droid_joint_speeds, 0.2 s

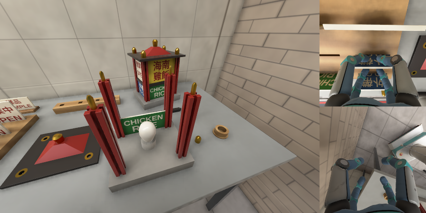R joints 81 88 -101 114 -89 60 120, 388 -418 130, 1 0 -100, -19 98 0, 55, tips 0 -34 123, 34 0 123, 0 34 123, -34 0 123. L joints 43 118 -99 118 -86 31 -7, 177 583 70, 0 -1 -100, 98 -22 1, 28, tips 0 21 123, 20 0 123, 0 -21 123, -21 0 123. Torso joints 417. Base. Head 15 35. Camera 162 23 306, 79 21 -57, 26 -97 0

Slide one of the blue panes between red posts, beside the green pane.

[0.00, 0.00, 0.00, 0.00, 0.00, 0.00, 0.00, 0.57, 0.000, 0.000, 0.000, 0.000, 0.000, 0.000, 0.000, 0.000, 0.000, 0.000, 0.000, 0.000, 0.00, 0.00, 0.00, 0.00, 0.00, 0.00, 0.00, 0.84, 0.000, -0.010, 0.000, -0.013, 0.000, 0.000, 0.000, 0.010, 0.000, 0.012, 0.000, 0.000, 0.000, 0.000, 0.000, 0.00, 0.00, 0.00]
